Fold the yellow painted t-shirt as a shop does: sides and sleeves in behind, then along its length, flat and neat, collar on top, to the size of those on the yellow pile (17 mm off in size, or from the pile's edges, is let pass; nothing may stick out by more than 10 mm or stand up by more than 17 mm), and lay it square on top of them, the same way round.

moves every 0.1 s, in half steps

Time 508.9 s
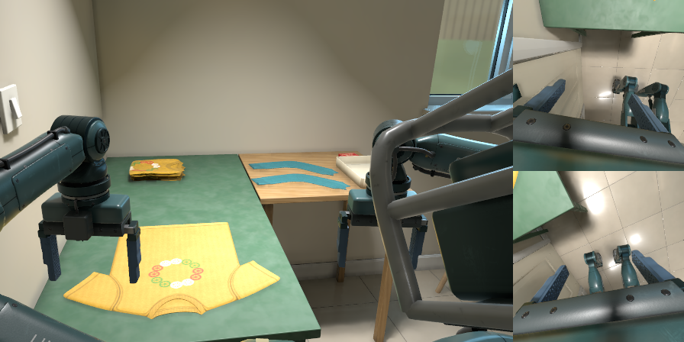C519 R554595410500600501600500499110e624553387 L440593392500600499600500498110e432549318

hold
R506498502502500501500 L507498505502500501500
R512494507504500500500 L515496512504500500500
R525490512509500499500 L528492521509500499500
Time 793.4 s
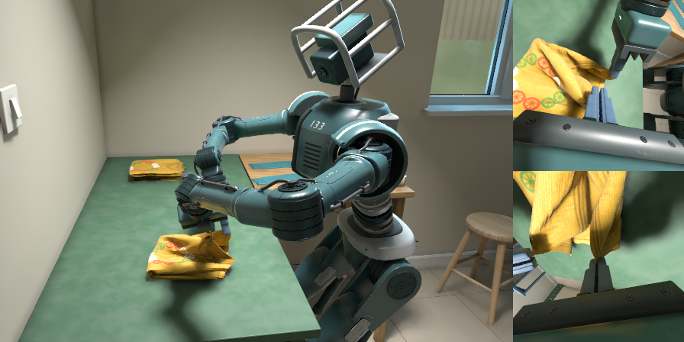C519 R484638519527588462488542590003e477588615 L474628502511575566597477510002e518572412

R498478493502498494500
R500482494504500495500
R501488496503500497500
R501494496
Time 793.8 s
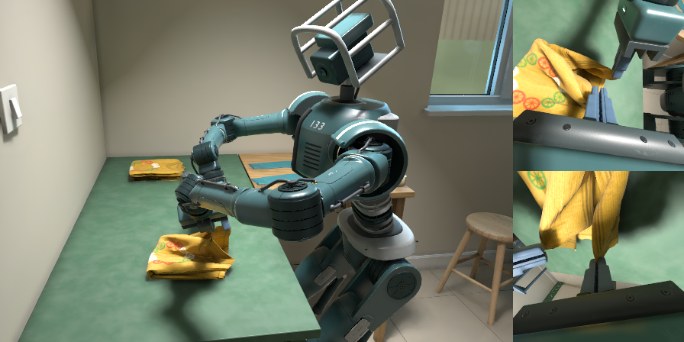C519 R484634518531588465488540591003e476586612 L474628502511575566597477510002e518572412

hold
R498500499
hold
hold
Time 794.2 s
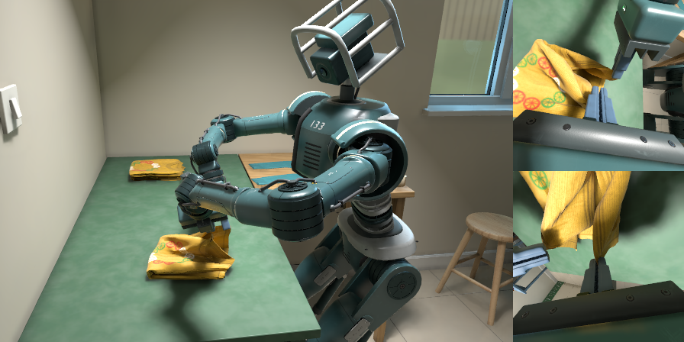C519 R484634518531588464488540591003e476586612 L474628502511575566597477510002e518572412

R503494499
R505490498498500499500
R505486498496500499500
R505486498494500498500
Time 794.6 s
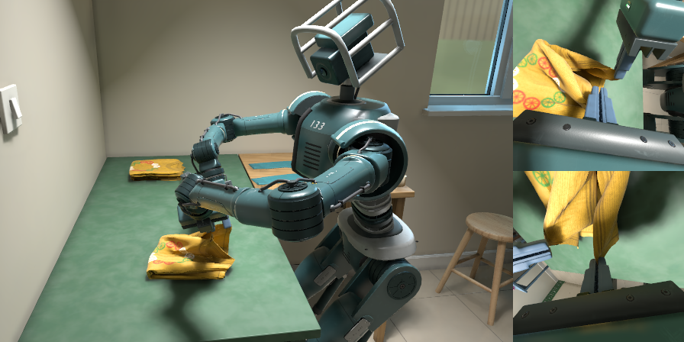C519 R485632517531588463489542590003e476586612 L474628502511575566597477510002e518572412

R506486496
R506486496497500497500
R506486496496500499500
R503488497496500499500
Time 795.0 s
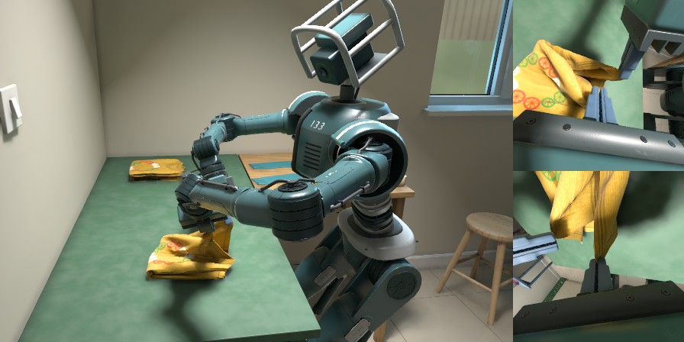C519 R486629517532586461489544589003e476586613 L474628502511575566597477510002e518572412

hold
hold
hold
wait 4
R500500506
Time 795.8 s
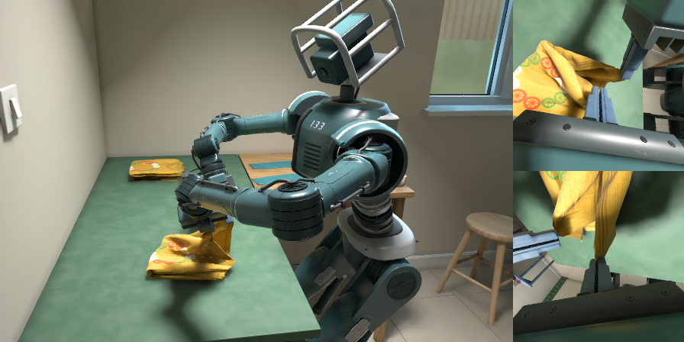C519 R486628516533586460489545589003e476585613 L474628502511575566597477510002e518572412

R498500516501502503500
R497502525503502503500
R496506528505500504500
R494508528
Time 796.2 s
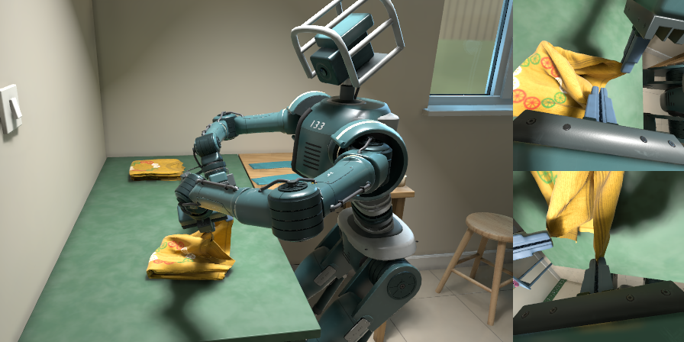C519 R486629521531587462489543589003e477585617 L474628502511575566597477510002e518572412

R494508528506500502500
R496510528506500502500e506490517
R496512526505500504500
R498516527505500504500
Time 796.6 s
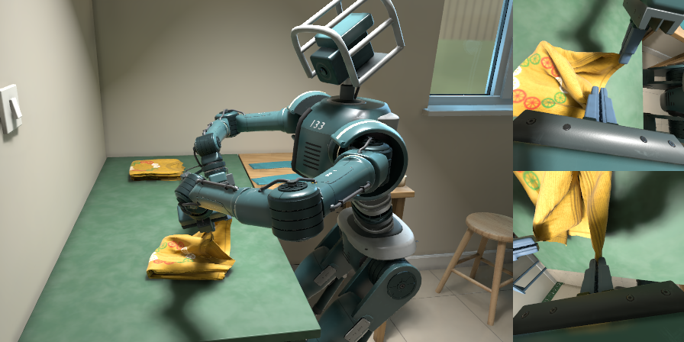C519 R485631527529589465488540591003e479583621 L474628502511575566597477510002e518572412

R499518525
R498516521504500501500
R499512515503500503500
R500508506
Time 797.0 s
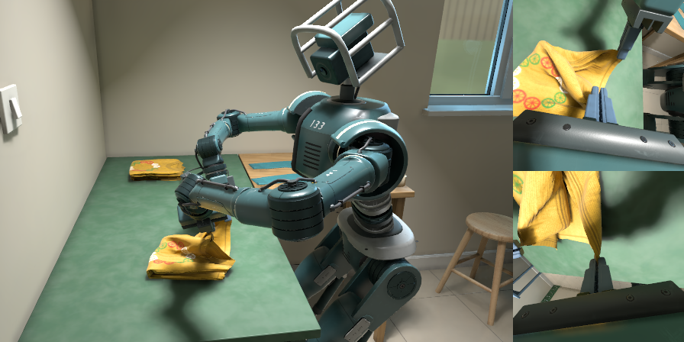C519 R484634531527591467487537592003e480584624 L474628502511575566597477510002e518572412

hold
R500500500
hold
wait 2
R502500494
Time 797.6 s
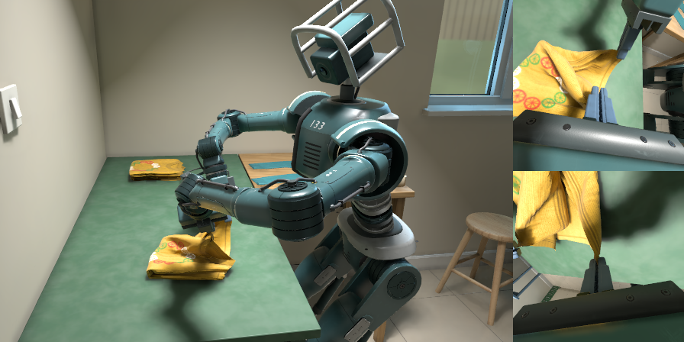C519 R484634531526591467487537592003e480584624 L474628502511575566597477510002e518572412

R504502489501502498500
R509504482499504497500
R510504478498506499500
R511506476498506499500
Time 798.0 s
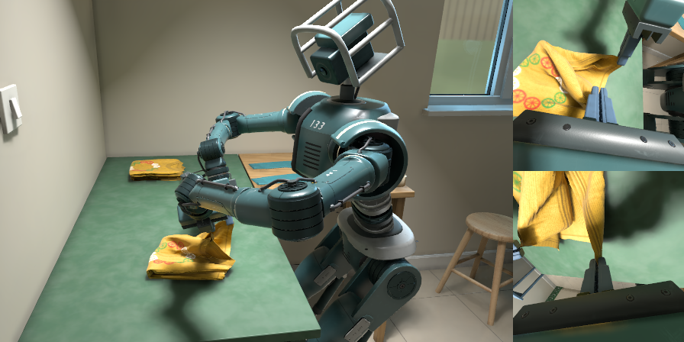C519 R486635527526590466490538592003e479585622 L474628502511575566597477510002e518572412

R510508474499506497500
R507510475499508497500
R505512476500508500500
R504514478499506502500
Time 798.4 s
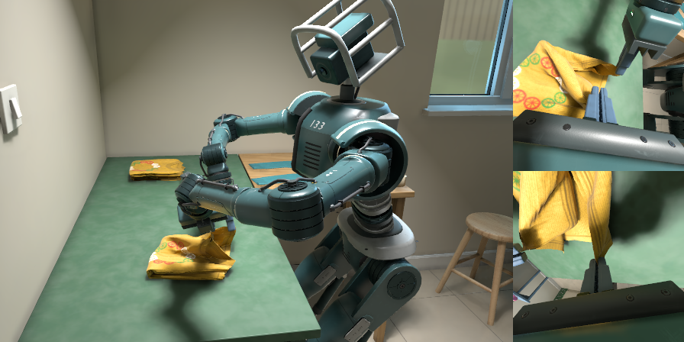C519 R488637522525590464495538592003e478587618 L474628502511575566597477510002e518572412

R503516475499506502500
R502518477500508500500
R502518479500506500500
R500520483499506502500
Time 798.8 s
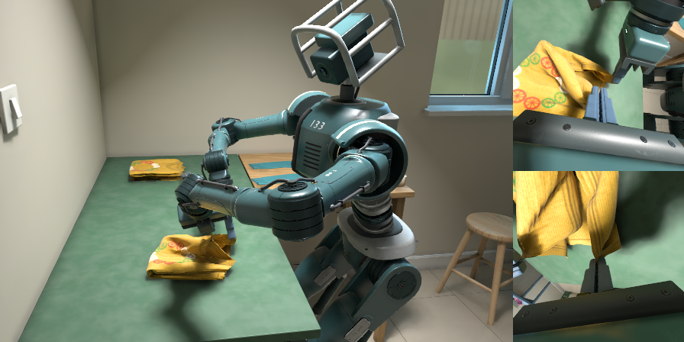C519 R488641517523590463499538592003e477589613 L474628502511575566597477510002e518572412

R499522485502506501500
R499524487504504501500
R499524487504504501500e495504481
R497520490504504501500e495500481
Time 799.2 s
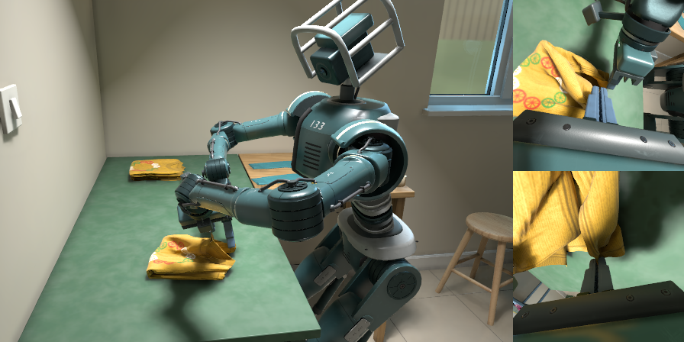C519 R488646514521591464503536593003e476591610 L474628502511575566597477510002e518572412

R498512495
R499506497
hold
hold
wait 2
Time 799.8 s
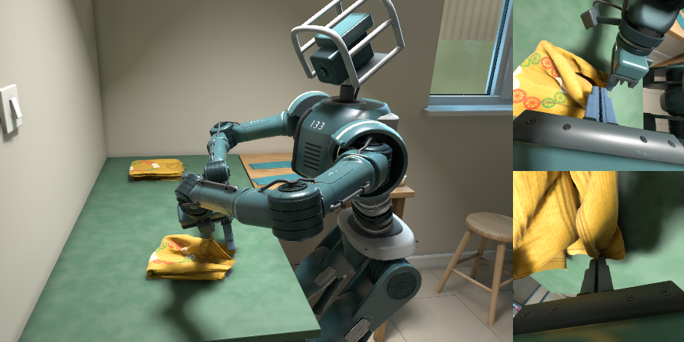C519 R488648514521591465503535593003e476592608 L474628502511575566597477510002e518572412

R499492502
R500484506
R500474511499498502500
R501468515499496504500
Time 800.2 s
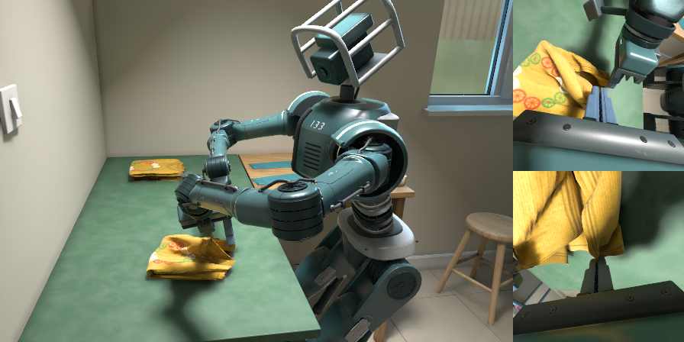C519 R488643515520591464501536593003e476590610 L474628502511575566597477510002e518572412

R500470522499498504500
R500476523499498504500
R498488527498498506500
R499496530498496506500
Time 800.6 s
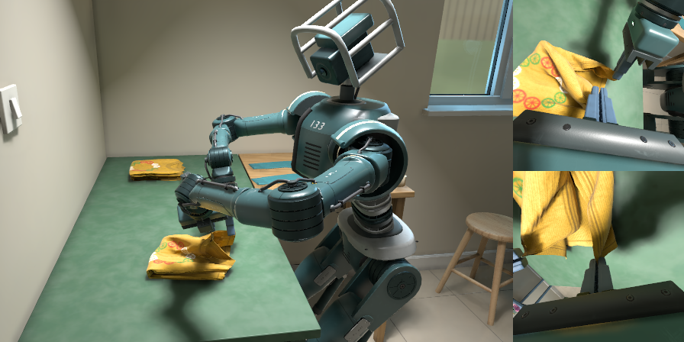C519 R487639521517592463498537593003e477587615 L474628502511575566597477510002e518572412

R500500534498496506500 L502500505
R498502538499498504500 L504502512499500502500
R498502540499498504500 L509506521497500503500
R498502538498498506500 L511510528497498503500
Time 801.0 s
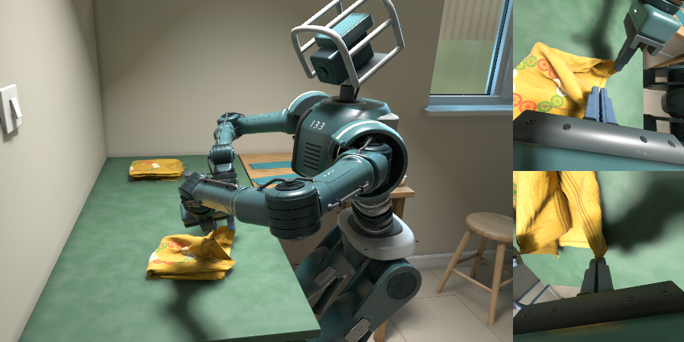C519 R487640529514591462495539592003e481586624 L475629506510576565597479511002e517572413

R498506533498500506500 L510512530496498505500
R499512530499502504500 L511512528496498505500
R500518528499502504500 L512512526496498505500
R499524525500500504500 L512514524494500504500
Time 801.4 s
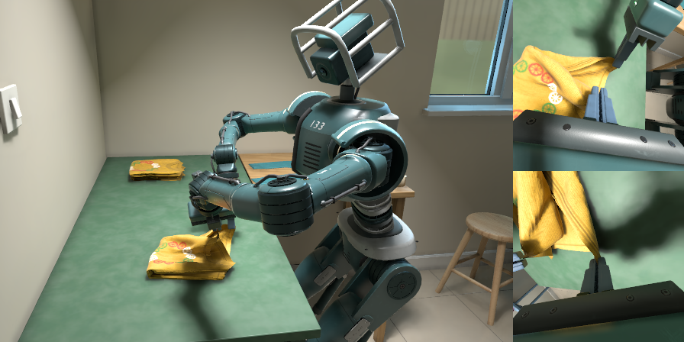C519 R487643535511591461495540592003e485587631 L478631512506578562598482513002e514571415

R500530523500500504500 L510516523493500506500
R498532521499502504500e516504519 L510518523495498507500
R501526515499502504500 L511518521495498507500
R501518509 L511518521493498506500
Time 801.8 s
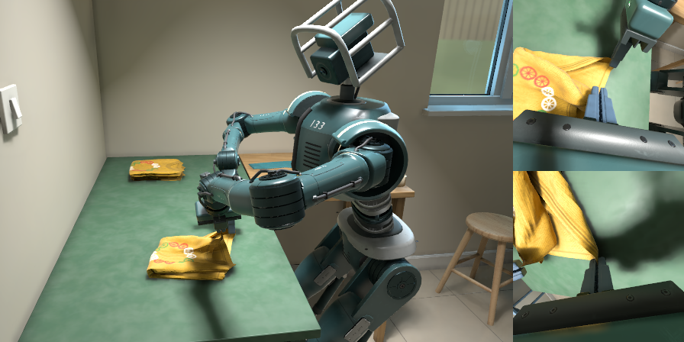C519 R487648539508591460494540591003e489588635 L480635517502581559598488514002e511570418

R500510504 L509520521493498506500
L510522519493498506500
R500500500 L511524517493498506500
L511524517493498506500e481496521
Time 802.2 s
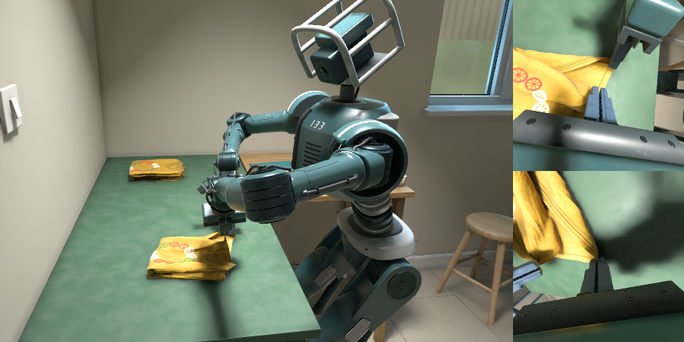C519 R487649539508592461494540591003e489588636 L482640521497584555598493516002e507569423

L508520514494498504500e482496519
L504514506e491498514
L501508503e496500505
Le497502501
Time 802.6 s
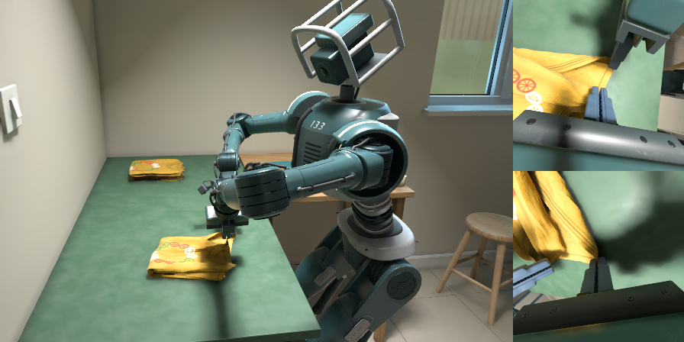C519 R487649539508592460494540591003e489589635 L483643522496585553598494517002e504569425

L500498500499500502500
hold
hold
hold
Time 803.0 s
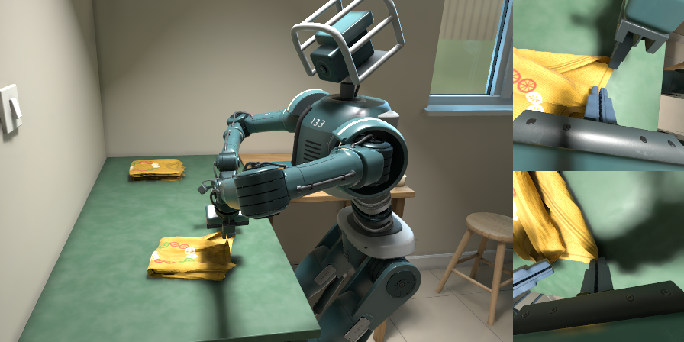C519 R487649539508592460494540591003e489588635 L483643522495585553598495517002e504569426

Re499508502 L502504501
L504510500497500501500
L504514500497498503500
L504514500
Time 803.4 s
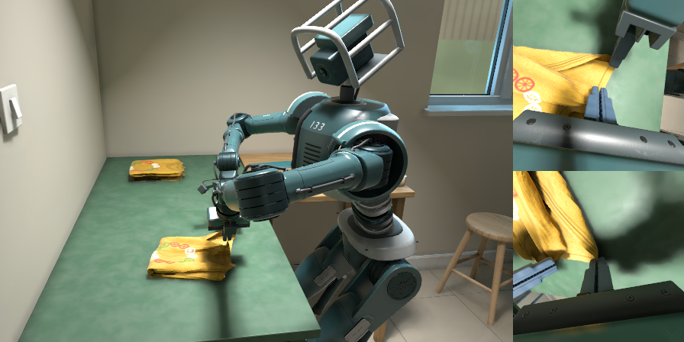C519 R487649539508591460494540591003e489589636 L484645522493586551598497518002e504570426

L506518500497500503500
L504518500497500503500
L504516500497498503500
R500500500500500500513 L503512499497498501514
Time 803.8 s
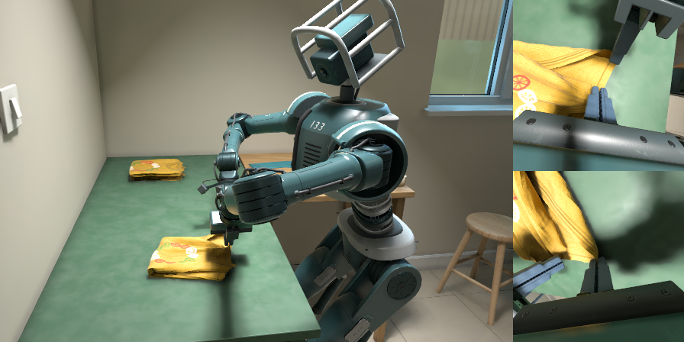C519 R487649539508592461494540591003e489589636 L485648522491586549598499519002e503572427

L502508501
hold
hold
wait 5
R499496502 L501494498
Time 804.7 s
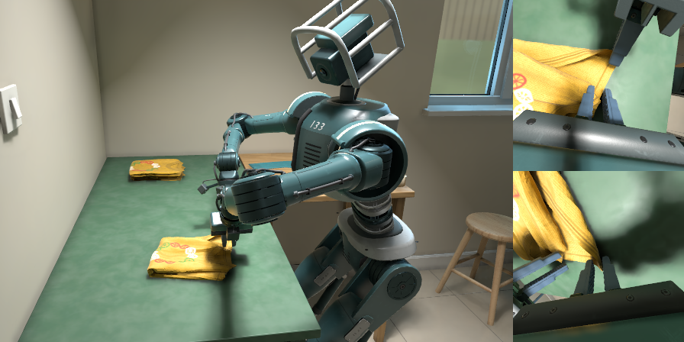C519 R487649539508592460494540591016e489589636 L485649522491587549598499519016e503573427

R499492504499498502503 L501488498499500502504
R499488504501496503500 L503480499497500501500
R500484504501496503504 L503474497498500499507
R500480504501494503500 L503470493496502499500
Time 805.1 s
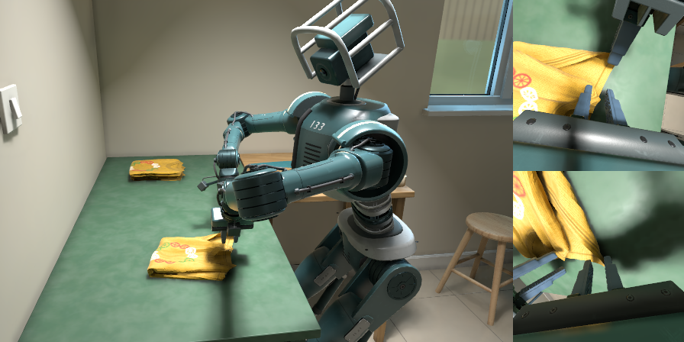C519 R486647540507592461492540591021e489587636 L485645522491587548598500519024e504570426

R500476506501492503500 L504470491496502499503
R498476506502488505500 L504474489496500500500
R499478504502486505504 L503480486496500500500
R498480499502486507500 L503480482494502500500e509478493
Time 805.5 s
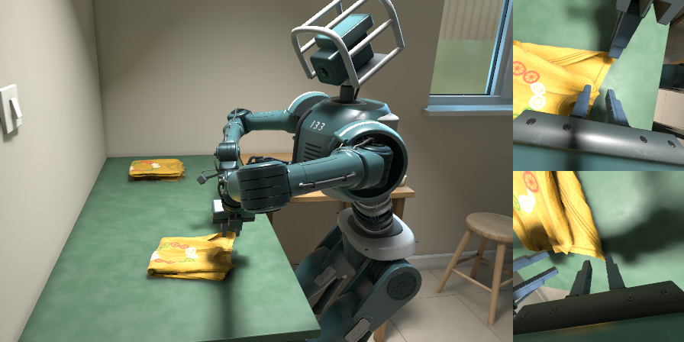C519 R486642541507593463483538591025e489585637 L486640519491589545598500518027e505566425

R499480497502484507500 L503482475494504500504e512476492
R499480497502478507500 L504484472493506502500
R496480494503474510504 L504486467493508502500
R495484492502472511500 L505490465493508502500
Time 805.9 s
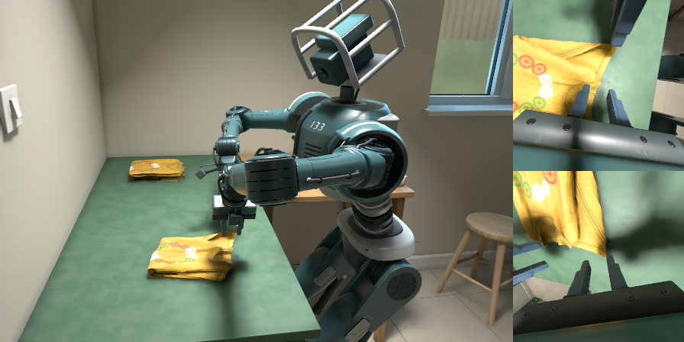C519 R486638541507594465467535588029e487582635 L487636513493591541599501514031e508561422

R494484489501468513500 L504490467493508502504
R493484491501466513500 L503494469493506502500
R494486489501464513504e486482486 L503498469493506502500
R494490489501462513500 L503500469493506502500
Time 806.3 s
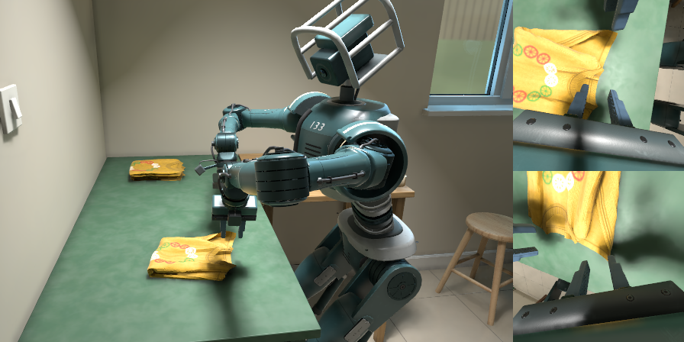C519 R485634539506595468443530576033e484580632 L488634506494593537600503509035e513560418

R494492487501464513500 L503500469493506502503
R494496487500466511500 L503500471493506502500
R494496487500466511503 L503502469493506502500
R494498487500466511500 L503502469493506502500
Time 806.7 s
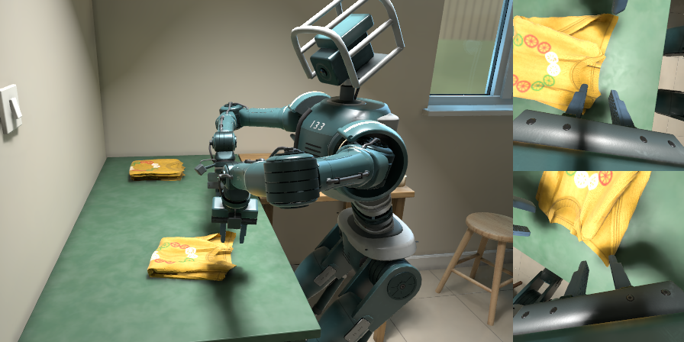C519 R483633536506595470422523558036e481578628 L488635500494594532600505504038e517559415

R496500488500468511500 L503504469494506500500
R496502488500470511500 L502504473494506500500e514492490
R495502485500468511500 L500504477494504500503
R496500483500468511500 L502502484496504500500
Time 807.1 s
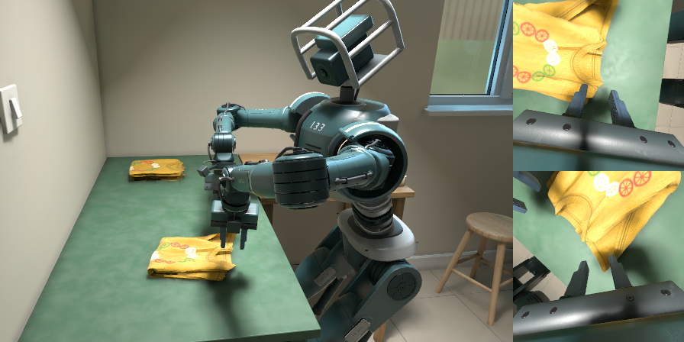C519 R482633533505596472409516537036e479579624 L489635493495596528600505500039e520558413

R498500482500468511503 L501502487
R498504484500470511500 L500502494
R496504483498472510500
R495504485499474508500e492490482
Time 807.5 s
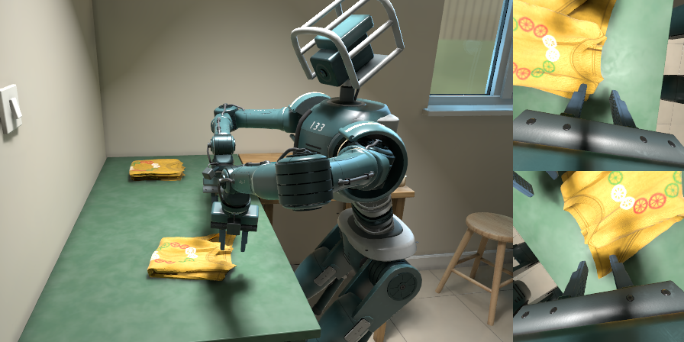C519 R482634529504596472402508516039e477579620 L489636492495596528600505499041e521559412

R499502487499478508500e493490485 L500500500
R499502491500484506500e496500488
R500502494500490504500e497506490
L500500500
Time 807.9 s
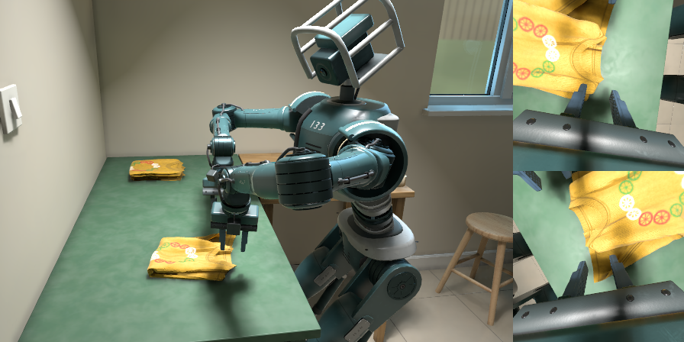C519 R481634527503596473400504503039e476578617 L489636492495596528600505499041e521558412

R499500497500498500500
hold
R500500500
hold
hold
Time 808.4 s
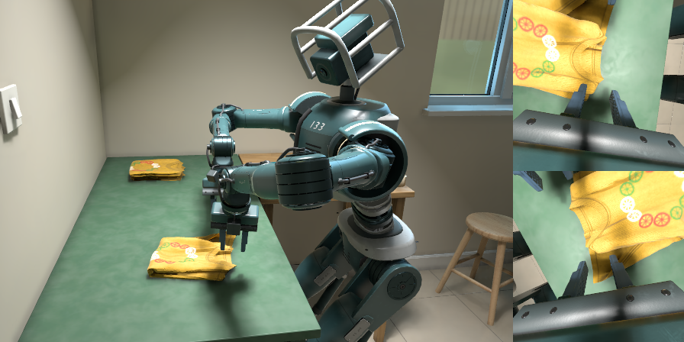C519 R481634527503596473400504502039e476578617 L489636492495596528600505499041e521558412

hold
R501500503
hold
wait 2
R501502496501496503500 L500504500498504499500
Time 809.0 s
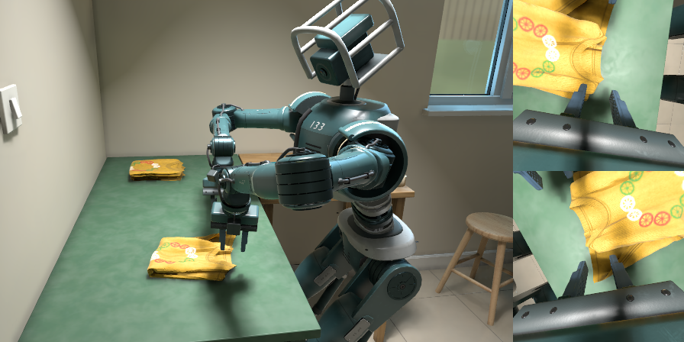C519 R481634527503596473400503502039e476578617 L489636492495596527600505498041e521558412

R505506493503490503500 L501508498496506500500
R508510490505484504500 L501512498494510500500
R509512488504482506500 L503516499494512498497
R509516488504482506500 L503518499494512498500
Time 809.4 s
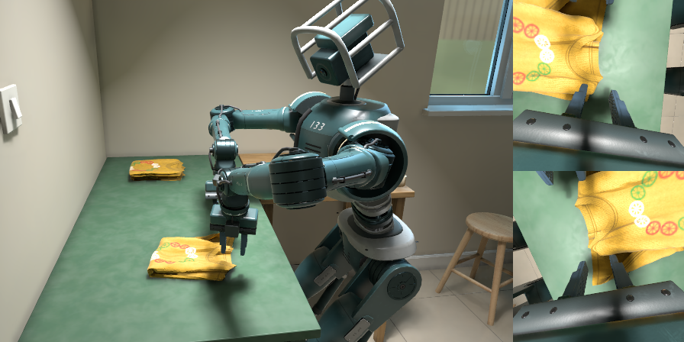C519 R483636525502597476401500490039e475578613 L489639491498597524599504490038e518559413

R508520490505482504500 L501520496496510500500
R507520492503486503500 L501522498496508500500
R507522494503488503500 L503522499496506499500
R504524495 L500522500
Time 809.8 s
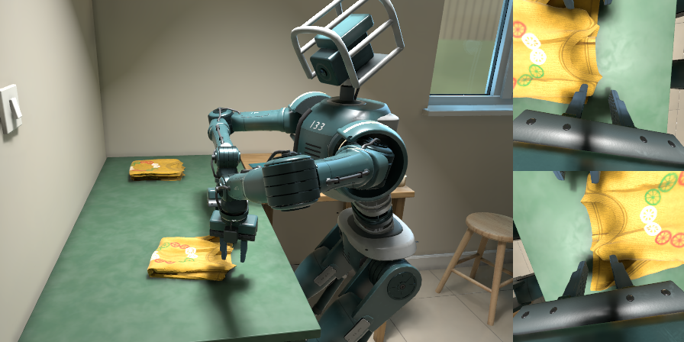C519 R484641523502598479402498480039e474580610 L490643491500598521599503485038e516560415

R503526497502496501500 L500524500500502500500
R503528499 L500526500
R500528500e501510498 L500526500
R499526502e501506498 L500522500
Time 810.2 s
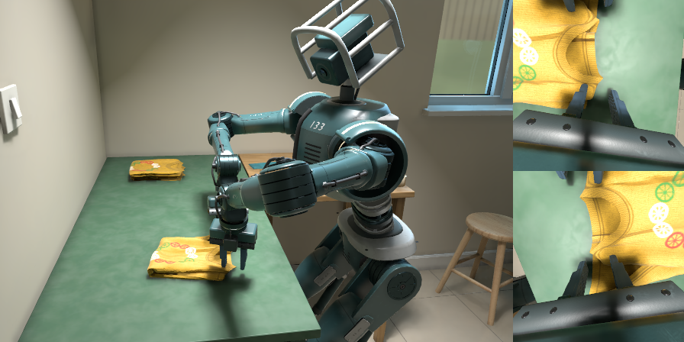C519 R485647523502598480402498479039e474583608 L490649491500598521599503484038e514563416

R499520502 L500516500
R502510501 L500508500
hold
R500500500
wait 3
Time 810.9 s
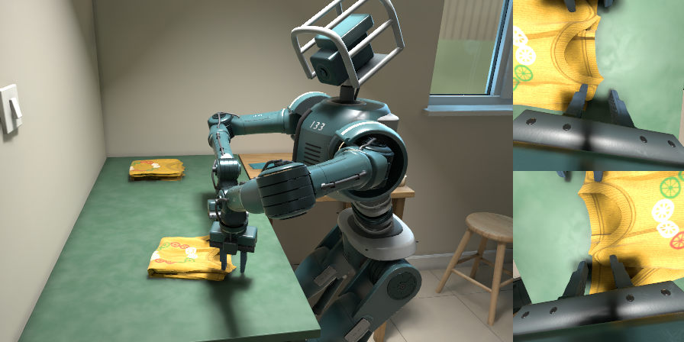C519 R485649523502598480402498479039e474584608 L490650491500598521599503484038e514564416

R498494499 L501494498
R498488499 L499488497500500500503
R497486501 L499486497
R499488502 L499488497
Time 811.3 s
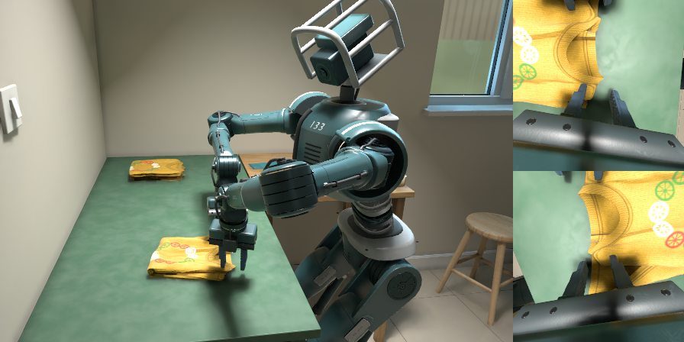C519 R484647523502598480402498479039e474583608 L490648491500598521599504484041e515563415

R499494502 L500494496
R499500502500500500503 L498500495
R497506503 L498506495
R497512503 L499512497
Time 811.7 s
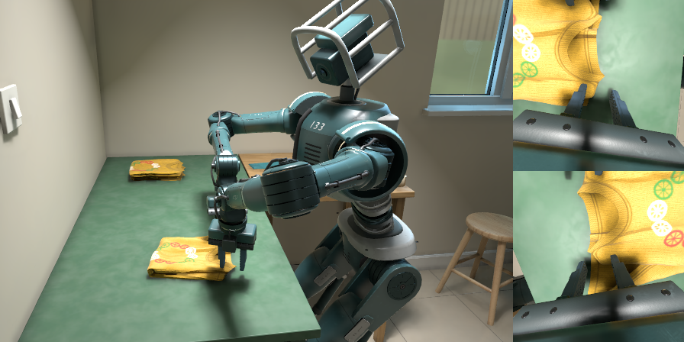C519 R484647524502598480402498479042e474582609 L489648490500598521599503484041e516563415

R499516502 L499514497
R500516500500500500496 L499514497500500500497
R498510499 L496510499
R496502500500500500495 L496504500500500500496
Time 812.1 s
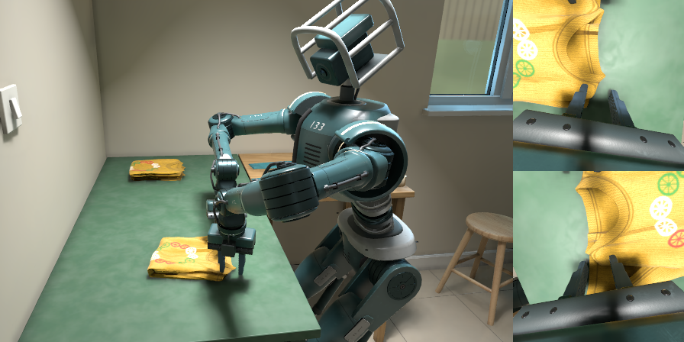C519 R484650524502598480402498479035e474584609 L489651489500598521599503484035e515565415

R496500500 L496500500
R494500498500500500494 L497500501500500500496e497494503
R494500498 L496500500e497492503
R496500499500500500497 L496500500500500500496
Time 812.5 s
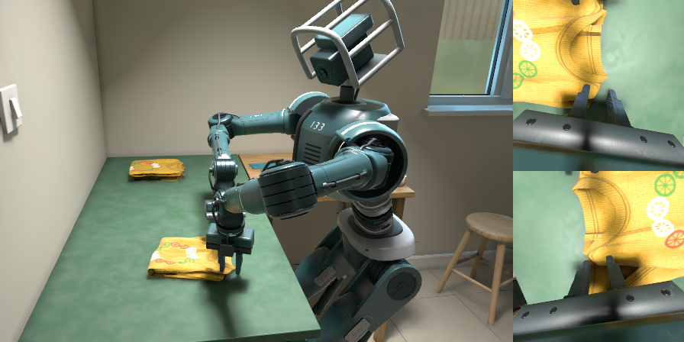C519 R482650524502598480402498479025e474584609 L488651489500598521599504484027e515564416

R496500500 L496500500
R494500498500500500496 L496500500500500500496
R494500498 L496500500
R496500499500500500497 L496500500500500500496
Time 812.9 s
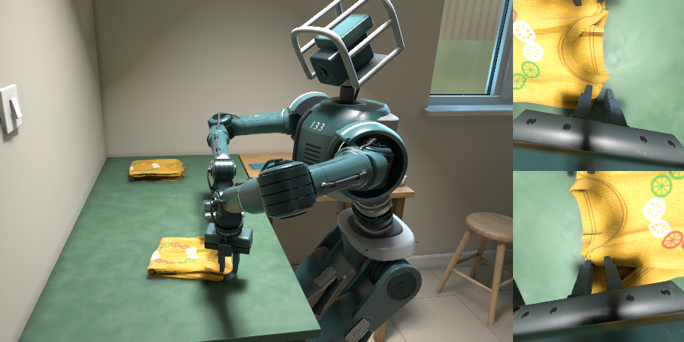C519 R481650523502598480402498479018e474584609 L487650489500598521599504484019e514564416

R496500500 L496500500
R496500500500500500494 L495502502500500500496
R496500499
R496500499500500500496 L496500500500500500494
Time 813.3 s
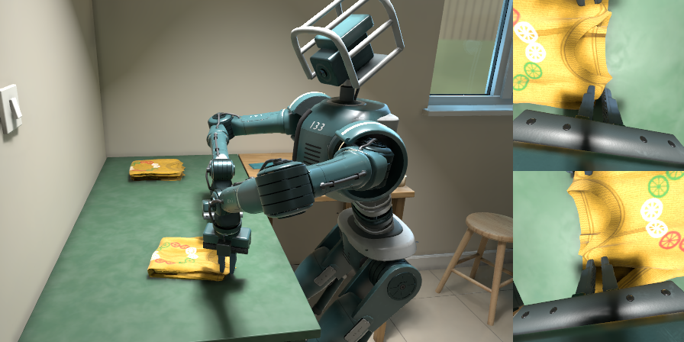C519 R481650523502598480402498479008e474584609 L486651490500598521599504484010e514564416

R494500498 L493500502
R492500499500500500497 L493500502500500500497
R492500499 L493500502
hold
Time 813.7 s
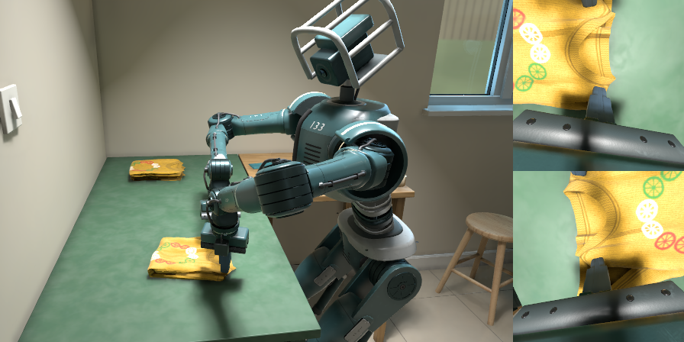C519 R479650523502598480402498479000e474584609 L484651490500598521599504484000e513564417

hold
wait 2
R500496500 L500496500
R500492500500500500507 L500492500500500500507
R500486500 L500486500
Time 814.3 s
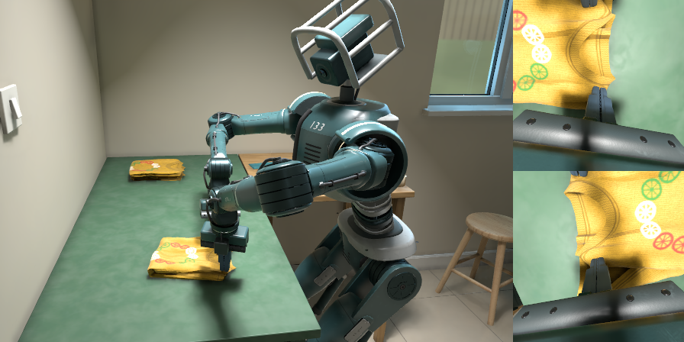C519 R479648523502598480402498479004e474583609 L484649490500598521599504484004e513564417

R500484500500500500510 L500484500500500500509
R500486500 L500488500
R501492498500500500511 L501492498498500499512
R504496500504500500500 L507496498496500499500
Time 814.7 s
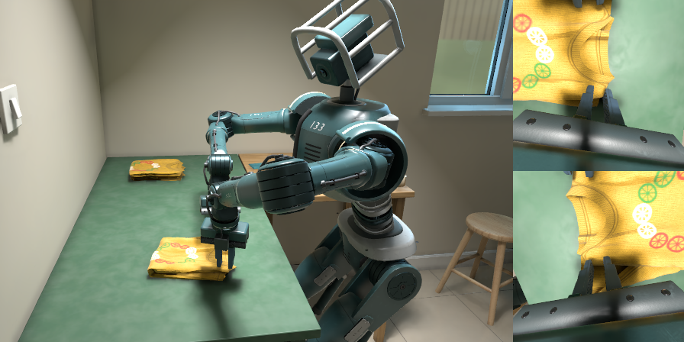C519 R479646523502598480402498479021e474582609 L485647490500598520599503484021e514562416

R510498502508500501515 L513498501492500499516
R516500504510500502500 L519502501489500500500
R518500503513500501508 L522502500487500499508
R515500501511500500500 L518500498489500500500
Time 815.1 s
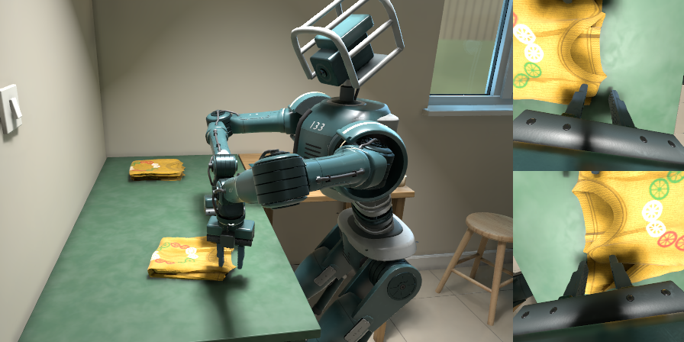C519 R483646523501599488402499478038e473581605 L489647490500599512599502484038e512561418

R508500501506500500500 L511500500494500500500
R504506501 L504506500
R502512501 L500512500
R500518500 L500516500
